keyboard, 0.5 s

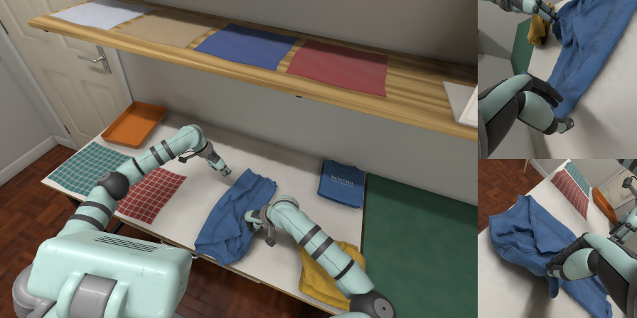R 86 771 383, 9 100 -3, -82 9 56, 0, tips 12 35 105, 19 41 105, 3 39 103. L -37 743 613, 13 94 32, -85 -6 52, 30, tips 13 -18 104, 17 -61 105, 4 -61 105. Base. Camera 1641, 4 74 67, 100 -5 0

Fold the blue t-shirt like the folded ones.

R> a27 r13 w4 k1 l2
